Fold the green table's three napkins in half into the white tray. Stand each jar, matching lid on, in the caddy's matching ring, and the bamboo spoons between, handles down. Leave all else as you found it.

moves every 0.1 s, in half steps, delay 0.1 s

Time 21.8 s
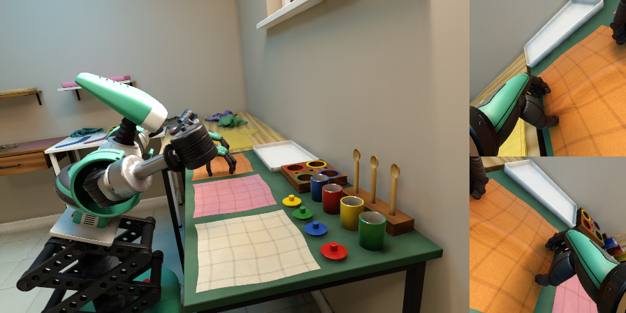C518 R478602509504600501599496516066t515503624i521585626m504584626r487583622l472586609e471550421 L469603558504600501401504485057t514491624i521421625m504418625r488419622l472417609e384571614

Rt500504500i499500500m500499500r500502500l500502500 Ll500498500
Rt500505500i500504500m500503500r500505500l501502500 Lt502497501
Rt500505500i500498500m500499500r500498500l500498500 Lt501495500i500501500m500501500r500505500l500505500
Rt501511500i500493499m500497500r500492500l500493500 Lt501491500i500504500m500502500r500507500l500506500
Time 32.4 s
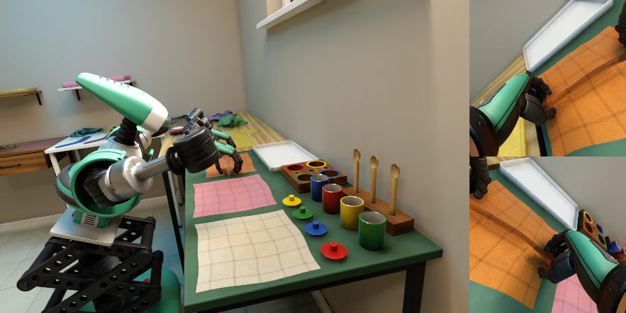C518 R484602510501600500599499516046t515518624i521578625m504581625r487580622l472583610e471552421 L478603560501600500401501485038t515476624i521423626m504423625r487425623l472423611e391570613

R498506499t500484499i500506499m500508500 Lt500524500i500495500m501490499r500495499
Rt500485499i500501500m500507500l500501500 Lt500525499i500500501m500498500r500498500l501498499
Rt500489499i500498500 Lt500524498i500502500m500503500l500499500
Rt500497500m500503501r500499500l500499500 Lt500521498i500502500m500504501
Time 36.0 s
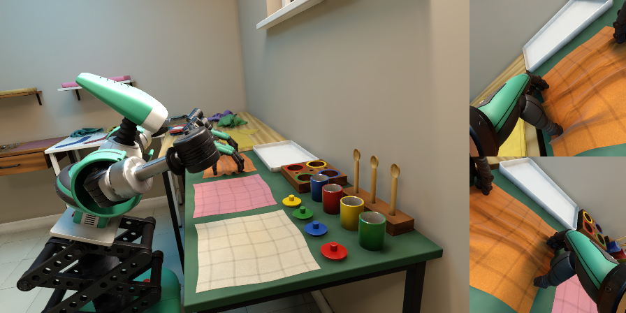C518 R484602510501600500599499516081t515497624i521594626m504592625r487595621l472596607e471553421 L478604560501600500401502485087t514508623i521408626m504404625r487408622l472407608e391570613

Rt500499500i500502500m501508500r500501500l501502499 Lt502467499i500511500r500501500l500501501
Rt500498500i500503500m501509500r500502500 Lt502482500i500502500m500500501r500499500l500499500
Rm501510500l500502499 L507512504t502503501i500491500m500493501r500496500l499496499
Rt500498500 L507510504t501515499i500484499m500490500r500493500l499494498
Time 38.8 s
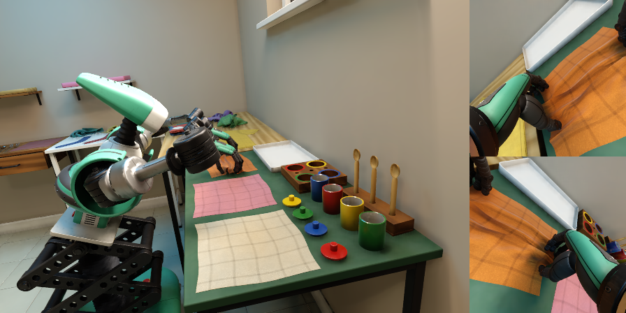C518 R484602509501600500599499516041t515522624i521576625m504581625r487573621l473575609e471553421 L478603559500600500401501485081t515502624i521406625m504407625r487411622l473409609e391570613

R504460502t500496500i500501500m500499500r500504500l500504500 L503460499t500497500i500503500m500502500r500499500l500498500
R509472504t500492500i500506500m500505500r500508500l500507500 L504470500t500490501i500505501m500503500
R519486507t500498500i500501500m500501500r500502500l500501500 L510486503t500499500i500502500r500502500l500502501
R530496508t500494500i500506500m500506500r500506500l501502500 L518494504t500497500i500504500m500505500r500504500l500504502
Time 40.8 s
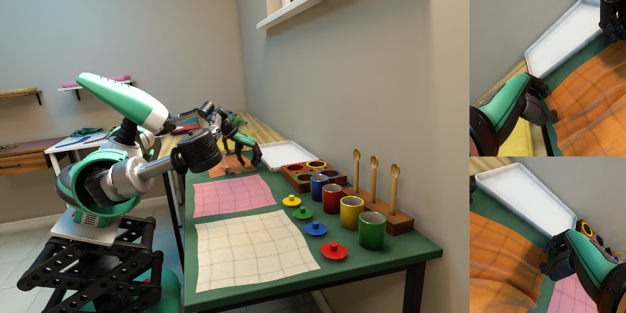C518 R504598513497600499599503516022t516531622i521567624m504571624r488572622l472574609e472554424 L489599561497600500401497485033t515477624i520429625m504429625r487428622l473426609e402569611

hold
R500504500i500505501 L500504500
R500510500 L498510499i500499500
R498516499501500498500 L498516499499500497500
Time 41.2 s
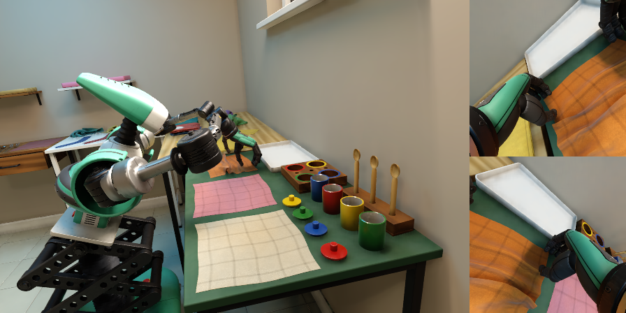C518 R504598513497600499599503516033t515523624i521571625m504572625r488572622l472574609e472554424 L489599561497600500401497485034t515478624i521428625m504428625r487428622l473426609e402569611

R498516499502500496500 L498518499500500496500
R498516499 L498516499502500496500
R498516499500500496500 L498516499502500496500
R500512500 L498512499
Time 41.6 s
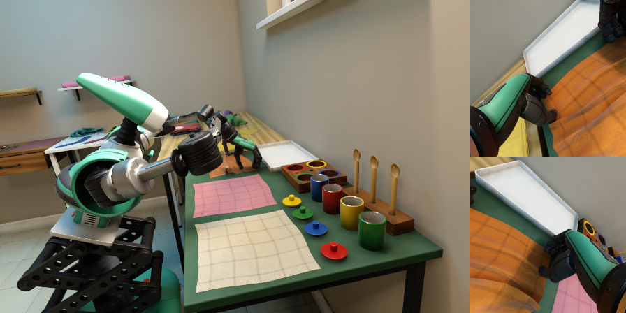C518 R504601513498600500599502516035t515522624i521572625m504572625r488572622l472574609e473556424 L489602561499600500401499485035t515478624i521428625m504428625r487428622l473426609e400570611

hold
L500504500
Lt500501501
hold
Lt500502501
R500506500i500501500m500501500
L500506500
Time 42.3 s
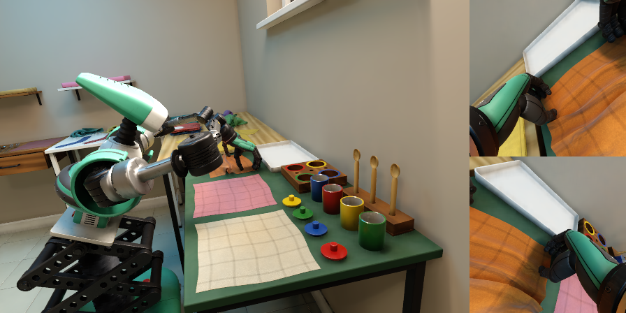C518 R504602513501600500599499516034t515522624i521571625m504571625r488572622l472574609e473556424 L489603561500600500401500485034t515477624i521428625m504428625r487428622l473426609e400570612

Ri500502501
Rm500502501 Lt500503500
R500508500m500501501r500499500 Lt500502500r500501500l500501500
R498508499t501504500i500499500m500499500r500495500l500495500 Lt500501500i500502500m500501500
R496508498t501512498i500495499m500497499r500494500l500494500 L496506500t500496500r500505500l500505500
R495506497t502520495i500489497m500494498 L494506499t501486497i500507499m500503499
R492506498t502523493i500486496m500493498r500497500l500497500 L494506499t502476493i499513497m500506498
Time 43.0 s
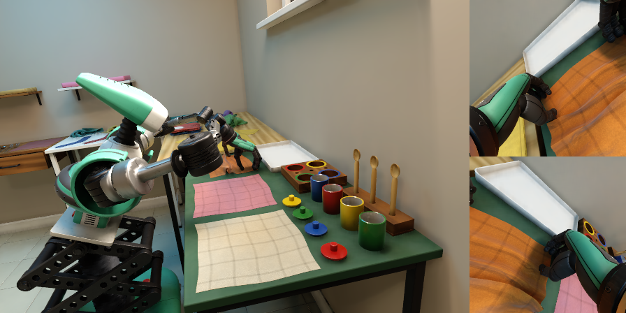C518 R504602513501600500599499516028t515528623i521571625m504570625r488568622l472570609e473556424 L488603561501600500401501485033t515476624i521427626m504428625r487430622l473429609e399571612

R492506498t502519493i500485496m500493498r500498500l500497500 L494506499t503468488i499519495m500509497r500502500l500502500
R492504498t501508498i500492499m500496500r500497500l500497500 L492504498t502479492r500502500l500502500
R490504497t498481506i500508503m500502502r500502500l500502500 L490504497t500497500i500508499m500504500r500504500l500504500
R500498500500500500500t498479507m500503503 L500498500500500500500t498525509i501491503m500496503r500499500l500499500
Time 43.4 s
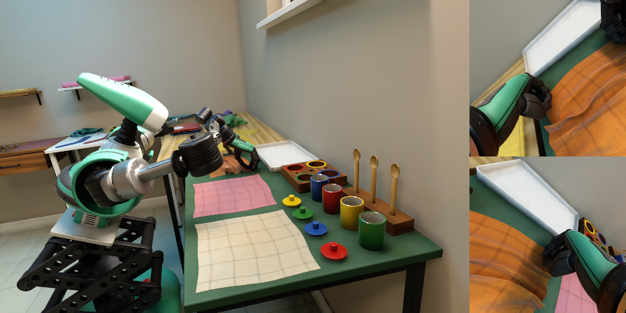C518 R503603513501600500599499516000t517547618i521558623m504565623r488565622l472566609e473556423 L487604561500600500401500485000t517449616i520440623m504437622r487434622l473432609e398571612

Li501490503
Ri500505501m500502502 Li501489503
Rt499494501 L500502500i501491502
Rt499494501 Lt499505501i500493502
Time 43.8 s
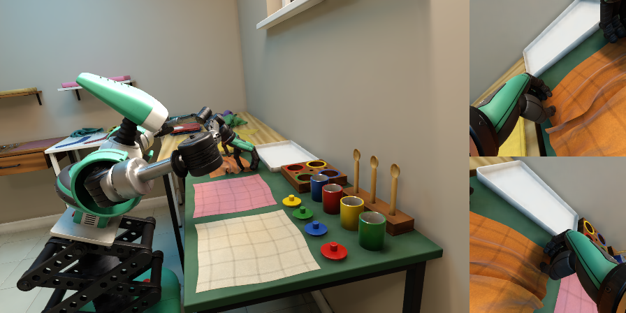C518 R503602513501600500599499516021t515530624i521567625m504566625r488568622l472570609e473556423 L487603561501600500401501484022t515470624i521434625m504433625r487433622l473431609e398571612

Rt499494501 Lt499505501
Rt499494501i500499500m501503501 Lt499506501i500494501
Rt500494501i500499500m501504501
Rt500497501m500502500r500499500l500499500 Lt500503500i500495500m500501500r500501500l500501500
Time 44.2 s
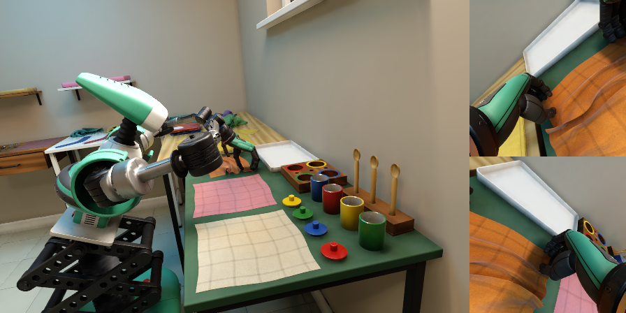C518 R503602513501600500599499516024t515528624i521567625m504566626r488568622l472570609e473556423 L487603561501600500401501485026t515473624i521432626m504433625r487432622l473431609e398571612

R500506500498500504500t500498501i500499500m500501500 L502506501501500503500t500502500
R500506500499500506500t500501500m499499500r500496500l500496500 L502504501499500506500i500497500
R500506500499500506500t500506498i500497499m500497499r500494500l500494500 L502504501498500508500t500498500i500501500r500503500l500503500
R500506500498500508500t501510497i500495499m500496499 L502506501498500508500t501490498i500506499m500502499r500505500l500505500
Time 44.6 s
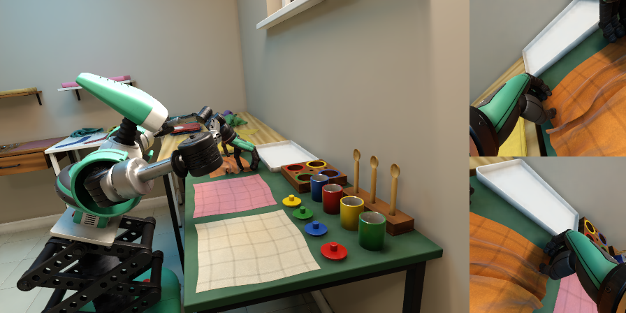C518 R503602513499600500599501516023t515528624i521567625m504567625r488565622l472567609e473556424 L487603561499600500401498485027t515475624i521431625m504433625r487433622l473431609e399571612

R502506501t501508498 L505506503t502483496i500510498m500504499
R504506502 L510506503t500501500i500502500m499500500r500498500l500498500
R504508502t499491503i500501501m500503501r500505500l501505500 L514506503m500498501l500496500
R504506502 L516504503
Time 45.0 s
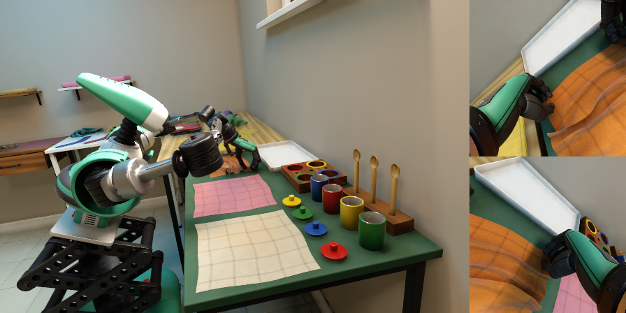C518 R504602513496600500599504516012t516537622i521564624m504563624r488561622l472563609e473557424 L489603561496600499401496485014t516466623i521437624m504436624r487436622l473434609e401570611

R500500500500500500500t499492502r500505500l500505500 L500500500500500500500i500495502m500497501
Ri501504501l500502500 L494500499i500494502
Rm500502501 Lm500498501
Ri501504501
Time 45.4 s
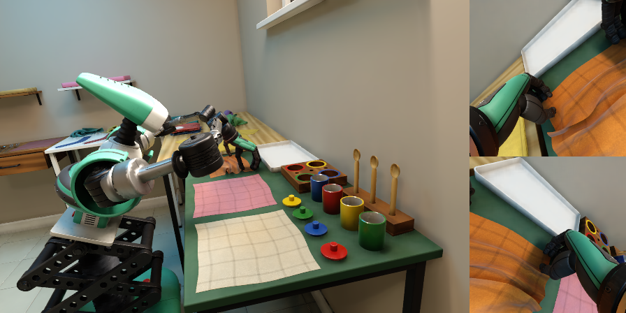C518 R504602513496600500599504516022t515528625i521564625m504566625r488567622l472568609e473557424 L489603561497600499401496485024t515473624i521435626m504433625r487434622l473432609e401570611

Ri500504501 Li500496501m500501500
Ri500504501m499502501 Li500496500
R500504500502500496500 L500504500502500496500
R500506500502500492500 L500506500502500492500
R500506500503500490500 L498506499503500490500
R500506500501500489500 L497506501503500490500
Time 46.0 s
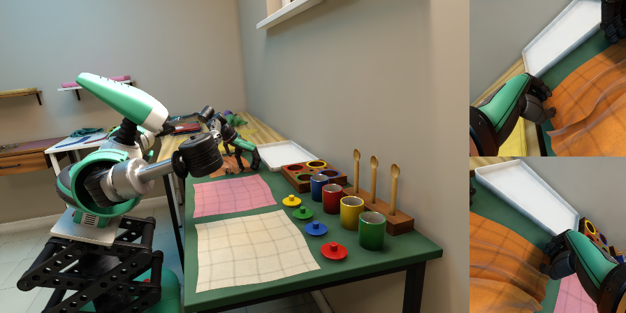C518 R504602513499600501599501516023t515528624i521566626m504566625r488567622l473569609e473557424 L489603561500600500401500485024t515473624i521433625m504434625r487434622l473432609e400571611

R500506500501500489500i500503500m500502500 L500506500503500490500i500500501
R500508500503500490500i500499500m501500500 L502508501503500490500t500500501i500502500
R504510500i500498499m501499499 L507508504501500494500i500503500
R509510500 L513508504
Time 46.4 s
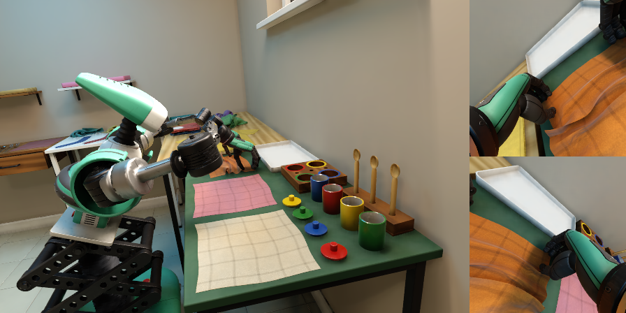C518 R504602513507600502598493516026t514527624i521569626m504568626r488567622l473569609e473557423 L489603561507600501401507485025t515473624i521431626m504434625r487434622l473432609e398571612

R513508502498500499500t501501500i500498500 L518510504
R514508503i500499500 L520510505
R513508504 L522508506t501493499
R513508504t500506499 L523508507t501490499
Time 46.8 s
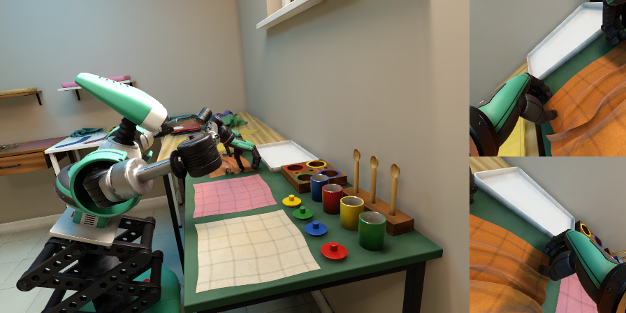C518 R505602513508600502598492516028t515523625i521566626m504567625r488567622l473569609e473557423 L491603561508600501401508485031t514480626i521434626m504434625r487434622l473432609e399572612

R516508503t500508499 L523506507t502488498
R516508503t501510498 L522504506t502488498
R514506503t501511498 L520504505t501490498
R513506502t501512498 L518504504
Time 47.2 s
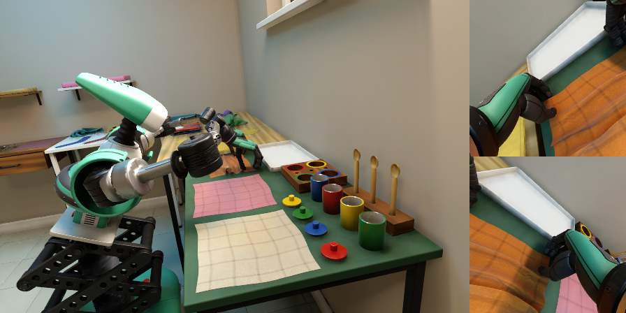C518 R507602514507600502598492516029t515521625i521566625m504566625r488567622l473569609e473557424 L495603562507600501401508485023t515472624i521434626m504434625r487434622l473432609e402572611

R513504502t501510498 L518502504t500496499
R513504502 L518502504t500498499
R512504503t500504499 L518504504
R510504503t500502500 L518504504t500501500
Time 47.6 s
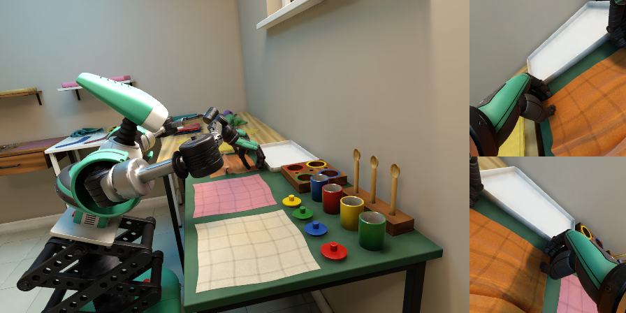C518 R509602514508600501598492516019t516532623i521566625m504566625r488567622l473569609e473558424 L499603562508600501401508485019t516468624i521434626m504434625r487434622l473432609e404572610

R510504503t500501500 L518504504
R512504503t500499500 L518506504t500501501
R513506502t500499500 L518506504
R513506502 L520508505
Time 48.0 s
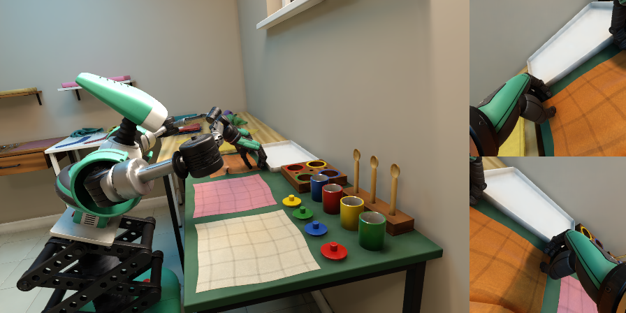C518 R511602514508600501598492516021t515530624i521566625m504566625r488567622l473569609e473558425 L502603563508600501401508485024t515472624i521434626m504434625r487434622l473432609e406572609

R510508503t500501500 Lt500496499
Lm500498500
L505510503t500493498
Rt500503500 Lt500492498m500498500
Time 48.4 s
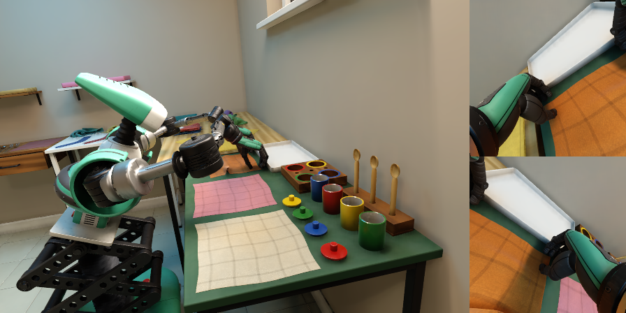C518 R512602515508600502598492516024t515527624i521566625m504566625r488567622l473569609e474558425 L504603563508600501401508485028t515477625i521434626m504435625r487434622l473432609e408572609

Lt501491498
Lt501491499
Lt501492499
Rt500504500
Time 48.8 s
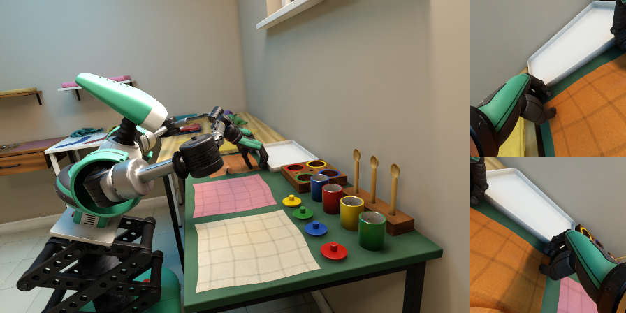C518 R512602515508600502598492516025t515526625i521566625m504566625r488567622l473569609e474558425 L504603563508600501401508485025t515473624i521434626m504433625r487434622l473432609e408572609

R503506499 L504506502r500499500l500499500
R500500500 L501498503
R496488498500500500500t500502499i500502500m500501500r500501500l500502500 L496486500500500500500t501497499i500499499m500499500r500498500l500498500
R488472497499500502500 L487470498499500502500t500501500
R478460494t500497500i500503500m500503500r500503500l500503500 L476460495t500507501i500497500m500497500r500497500l500497500
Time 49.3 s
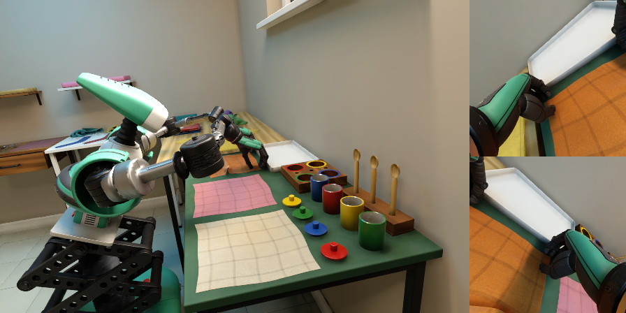C518 R512601514507600501598493516022t515529625i521566625m504567625r488567622l473569609e474558425 L504602563507600501401508485020t516468623i521434626m504433625r487433622l473431609e408572609

R470466492t500493500i500504500m500504500r500505500l500504500 L467468495t499509501i500495500m500496500r500496500l500496500
R464476491t500494500i500503500r500503500l500503500 L463480493i500496500m500497500
R461482490t500492500i500506500m500506500r500506500l500506500e495484493 L461488492t500508500i500494500m500494500r500494500l500494500
R458486491t500497500i500503500m500503500r500502500l500503500e495484493 L460490491t500504500i500498500m500498500r500497500l500497500
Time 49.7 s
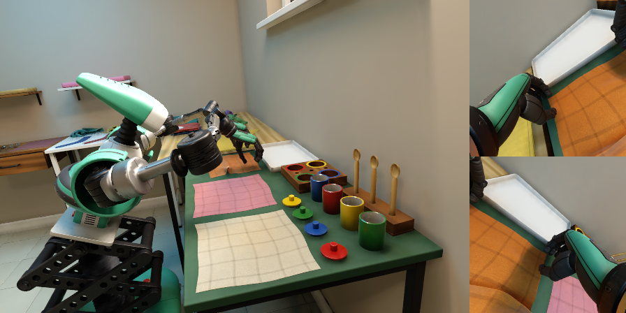C518 R506594513507600501598493516031t515524624i521571625m504570625r487571622l473573609e473555423 L498596563507600501401507485032t515476624i521429625m504429625r487429622l473427609e405570610

R456490490t500493500i500507500m500507500r500507500l500507500e495488496 L458492491t500508500i500493500m500493500r500493500l500493500
R456494490t500497500i500502500m500503500r500503500l500503500e496490494 L460496491t500503500i500497500m500497500r500498500l500498500
R458498491t500492500i500507500m500507500r500508500l500507500 L460500491t500508500i500492500m500492500r500493500l500495500
R461504490t500497500i500502500m500502500r500502500l500502500 L459506493t500503500i500498500m500498500r500498500l500498500
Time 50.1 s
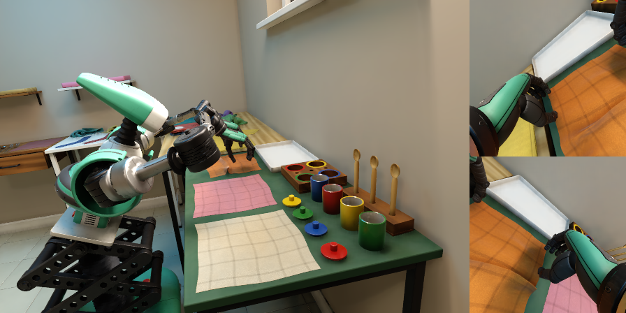C518 R497592512507600502598493516044t515518624i521577625m504577625r487577622l472579609e471552422 L489594561507600501401507485045t515483624i521423625m504423625r487423622l473420609e399570612

R461506490t500493500i500507500m500507500r500507500l501505500 L459508493t500507500i500493500m500493500r500493499l500493500
R461510492t500498500i500502500m500502500r500502500l500502500 L461512492t500502500i500498500m500498500r500498499l500497500
R466514492t500493500i500507500m500507500r500507500l500507499 L470516494t500507500i500493500m500493500r500493500l500493500
R473520496t500491500i500508500m500508500r500508500l500508498 L477522498t500508500i500492500m500492500r500492500
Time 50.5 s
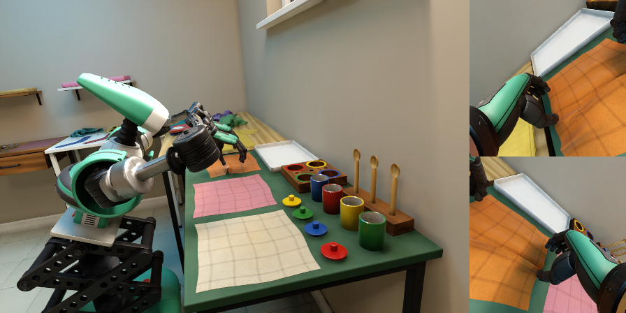C518 R489593511507600502598493516055t515512624i521582625m504582625r487583622l473584610e471552421 L481596560507600501401507485056t515489624i521417625m504417625r487417621l473415609e392571613

R482532496i500508500 L487530498e485500499
R488540497l500504499 L496534498l500497499
R496536498 L500528500
R498526499 L498522499
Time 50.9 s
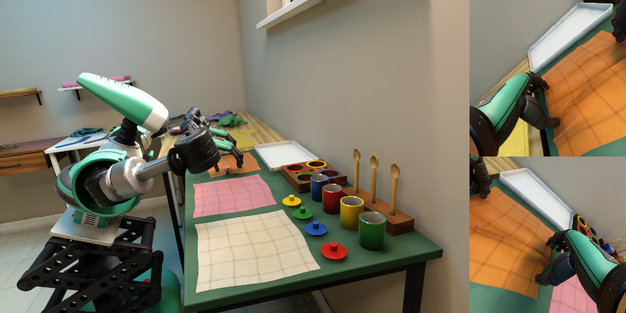C518 R484599510507600502598493516071t515503624i521590626m504590625r487591622l473592608e472553421 L478601560507600501401507485071t514496624i521410625m504410625r487410621l473410609e389572614

R499512502
Rl500499501 L500510500t501501500
hold
Rt501499500l500499500
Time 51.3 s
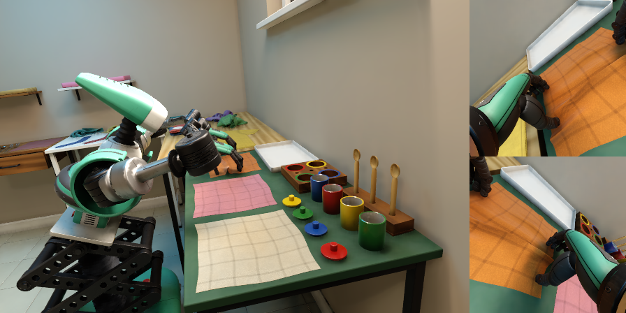C518 R484602510507600502599493516071t514504624i521590625m504590625r487591622l472593608e472555421 L477603560506600501401507485071t514496624i521410625m504409625r487409621l472408608e388572614

Lt502502501
R500506500t502499500l500502499 L500506500
R500504500
L500506500t502503500
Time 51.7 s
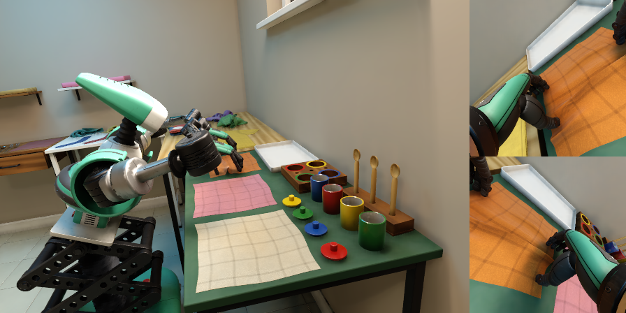C518 R484602510506600502599494516071t514504624i521590625m504590625r487591622l473589609e472555421 L477603560506600501401506485071t514496625i521410625m504409625r487409621l472408608e389572614

R498504499t502498501 L498504499
R492504498 L496504500
R488504497 L492504498
R484504497t502496500 L490504497t502504500
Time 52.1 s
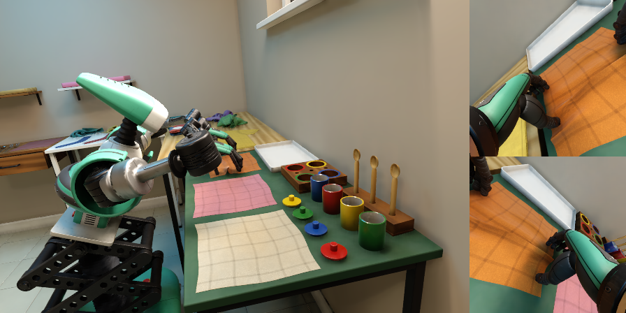C518 R483602510506600502599494516069t515507625i521590625m504590625r487591622l473589609e472555421 L477603560506600501401506485071t515495625i521410625m504409625r487409621l472408608e388572614

R482506496t502493499 L491506496
R479506497t502491499 L491506496t502507499
R479506497t502489499 L490506497t502509499
R482504496t501488499 L490506497t502510499
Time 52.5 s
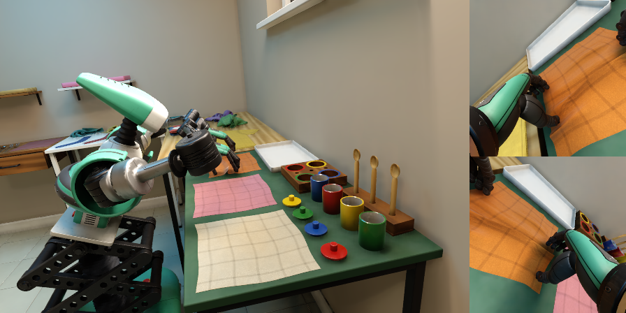C518 R480602509506600502599493516066t516509625i521590625m504590625r487591622l473589609e472555421 L476603560507600501401507485068t515492625i521410625m504409625r487409621l472408608e387572614

R482506496t501487499 L490504497t502511499
R482506496t500488499 L488504497t501512499
R479506497t500488499 L490504497t501512499
R479506497 L490506497
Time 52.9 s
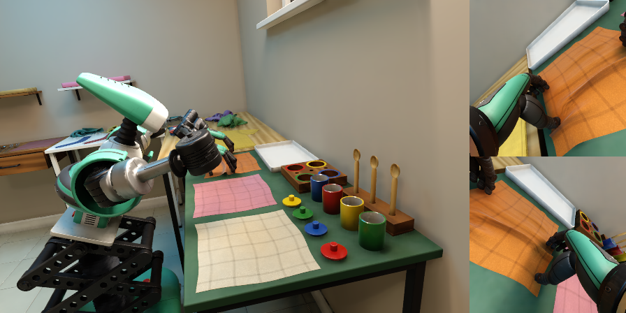C518 R477602509506600502599493516070t516505625i521590625m504590625r487591622l473589609e472555422 L474603559507600501401507485072t516496624i521410625m504409625r487409621l472408608e386572614

R480506495t499490498 L490504497
R480506495 L490506497
R482506496 L491506496
Lt500508499
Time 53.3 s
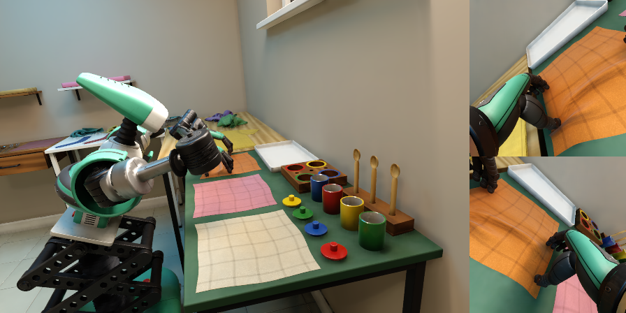C518 R474602508506600502599494515073t516502624i521590625m504590625r487591622l473589609e472554422 L473603559507600501401507485073t516498624i521410625m504409625r487409621l472408608e385572614

Rt499492499
Rt498493499
hold
R496502500t499497500r500499500l499502500 L496502500t500503500i500501500r500501500l500501500
R498494499t499505501i500497500m500498500r500494500l499498500 L496496500t500496500i500503500m500502500r500506500l500505501
R502486501t500503500m500497500r500498500l499500500 L498490499t500497500m500503500r500503500l500502501
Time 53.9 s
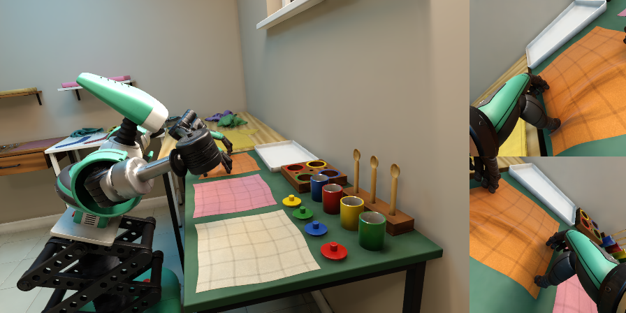C518 R473602508506600502599494516074t515501624i521590625m504590625r487590622l473590609e472554422 L472603559506600501401506485074t515498625i521410625m504409625r487410621l473409608e385572614

R508482502t500509501i500496500m500498500r500496500l500497500 L501486498t500492500i500504500m500502500r500505500l500504501
R514484503t500501500i499500500r500500499 L501488498t500501500i500501500r500501500
R522490504t500504500i500496500m500496500r500497500 L503492499t500496500i500504500m500504500r500502500
R530496506499500502500t500507500i500496500m500498500r500496500l500497500 Lt500491500i500506500r500504500l500503500
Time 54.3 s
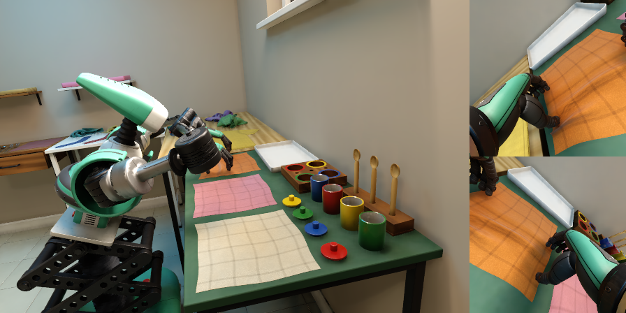C518 R475598509507600502599493516066t515507625i521587625m504588625r487586621l473587609e472553422 L472600559507600501401507485066t515494625i521413625m504412625r487415621l473414610e385572614

R532500507t500499500i501500500m500499500r500499500l500499500 L503498499499500502500t500501500i500501500m500501500r500501500l500501500
R530498506t500503500i500497500m500496500r500495500l500494500 Lt500498500i500504500m500504500r500505500l500503500
R527498504t500503500i500495500m500495500r500495500l500495500 Lt500497500i500505500m500505500r500505500l500503500
R521500503t500509500i500491500m500492500l500495500 L500502500t500492500i500505500m500509500
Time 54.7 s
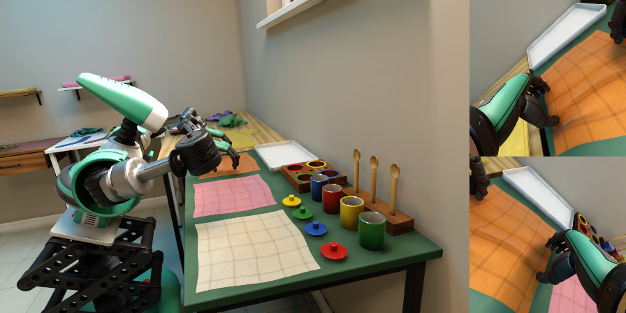C518 R482598509506600501599494516059t515510625i521584626m504584625r487582622l473582609e472554421 L473600559506600500401506485059t515491625i521418625m504416625r487418621l473416610e386572614

R512506503t500504500i500495500m500495500r500495500l500497500e499496497 L502506501t500496500i500505500m500505500r500505500l500503500
R505512503t500504500i500495500m500495500 L500510500t500496500i500504500m500505500l500503500
R502516501t500503500m500499500r500497500 L500514500t500495499i500503500m500502500l500504500
R498518499t501515498i499492499m500497500l500499500 L500514500t501484497i500508499m500505499
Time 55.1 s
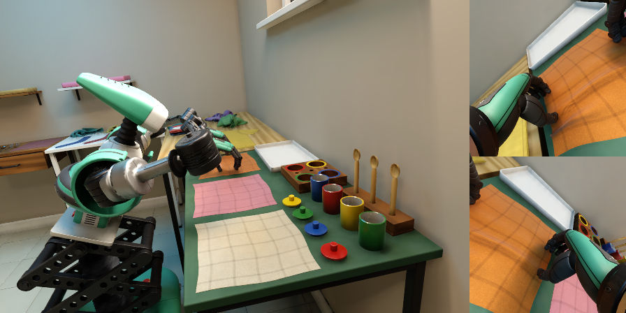C518 R485600510506600501599494516046t515516625i521576626m504577625r487577622l473578609e472554421 L473601559506600501401506485045t515484625i521424625m504423625r487424621l473420610e386572614

R498512499t500502500i500499500 L500510500t500498500i500501500m500501500l500501500
Ri500501500r500499500 Li500499500
Rr500500499 L498500499
Rr500500499 Lt499506501
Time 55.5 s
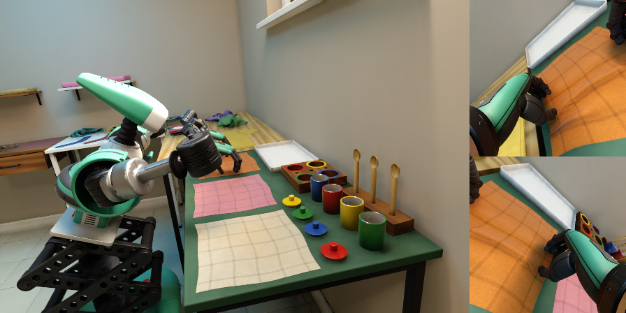C518 R484602510506600501599494516038t515521624i521574625m504575625r487575622l473578609e472556421 L473603559506600500401506485036t515477624i521426625m504425625r487424621l473422610e386572614

Rt500497500r500501500 Lt500506501
R500502500 Lt500507500
R500504500r500500501 L498504499t500507500
R500506500 Lt500507500
Rt499500500i500499500m500499500r500498500l500498500 L500506500t500503501i500501500m500501500r500502500
